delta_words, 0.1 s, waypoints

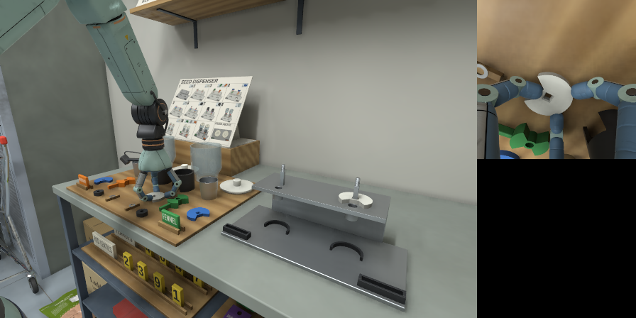R -240 302 667, 0 100 -1, 57 1 82, 39, tips 0 -27 133, 24 14 133, -24 14 133. Base. Camera 311, 0 26 96, 100 0 0

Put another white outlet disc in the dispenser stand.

R right 0 close 16t500506496i490494494m510494494 B500500500
